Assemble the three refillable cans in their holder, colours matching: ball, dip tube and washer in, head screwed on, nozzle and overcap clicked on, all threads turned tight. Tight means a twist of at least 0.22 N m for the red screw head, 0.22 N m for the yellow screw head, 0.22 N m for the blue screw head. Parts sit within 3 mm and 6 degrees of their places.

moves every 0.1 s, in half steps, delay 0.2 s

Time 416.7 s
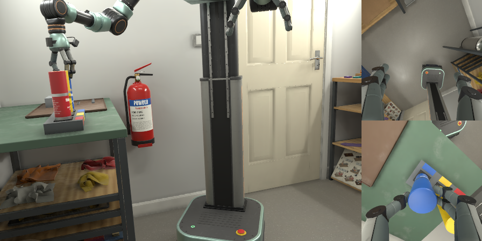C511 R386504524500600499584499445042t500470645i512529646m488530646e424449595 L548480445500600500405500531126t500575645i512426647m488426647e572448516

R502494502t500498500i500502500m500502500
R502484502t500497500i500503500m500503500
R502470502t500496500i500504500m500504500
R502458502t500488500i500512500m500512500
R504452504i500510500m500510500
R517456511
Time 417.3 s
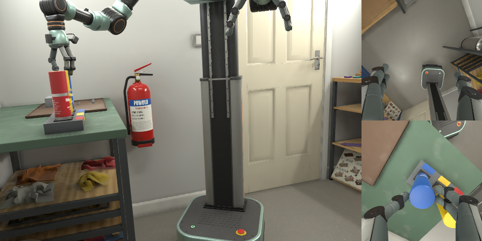C511 R386499524500600499584500445055t500464645i512535646m488536647e422448595 L548480445500600500405500531126t500575645i512426647m488426647e572448516

R534468519t500497500i500503500
R555486530
R571504538
R576516540
R567518537
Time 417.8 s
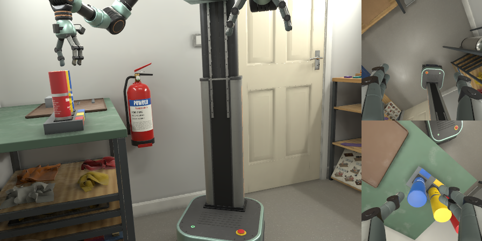C511 R399493531499600499584500445069t500456645i512542646m488543646e422448605 L548480445500600500405500531126t500575645i512426647m488426647e572448516

R548512526
R532508517
R517504509
hold
hold
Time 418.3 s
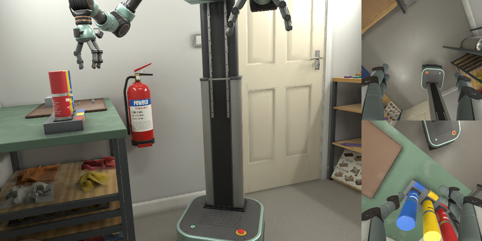C511 R408496536500600499584500445069t500456645i512542646m488543646e424450613 L548480445500600500405500531126t500575645i512426647m488426647e572448516

hold
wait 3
R500500502
hold
R502498502
hold
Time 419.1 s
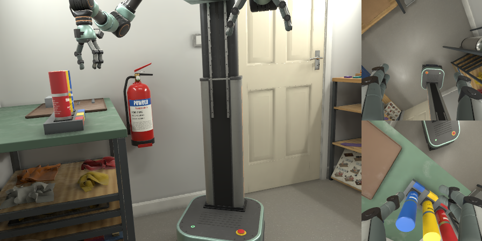C511 R408497536500600499584499445069t500456645i512542646m488543646e424450613 L548480445500600500405500531126t500575645i512426647m488426647e572448516

hold
hold
hold
hold
hold
